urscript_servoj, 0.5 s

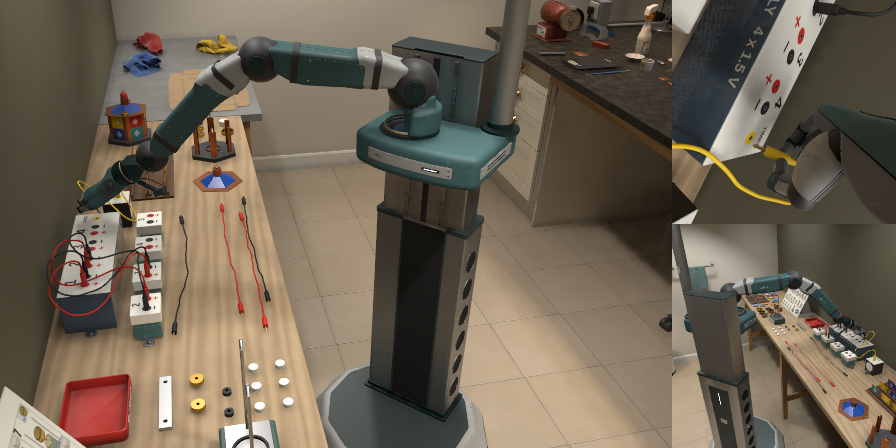R joints 57 75 62 -15 -80, 467 -679 145, -16 -84 -51, 98 -6 -21, 0, tips 18 35 106, 19 55 109, 6 46 63. Torso joints 828. Base. Camera 1353 645 947, -72 -47 -50, -55 83 1
servoj([0.9915, 1.3078, 1.0906, -0.2635, -1.3994])
rq_move(255)
set_thumb([0.018, 0.035, 0.106])
set_index([0.019, 0.055, 0.109])
set_middle([0.006, 0.046, 0.063])
set_torso([0.828])
set_base([0.000, 0.000, 0.0000])

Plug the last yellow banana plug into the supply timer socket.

servoj([0.9955, 1.3342, 1.0705, -0.2979, -1.2709])
set_thumb([0.019, 0.046, 0.100])
set_index([0.021, 0.042, 0.101])
set_middle([0.006, 0.046, 0.062])
set_base([0.000, 0.000, 0.0005])
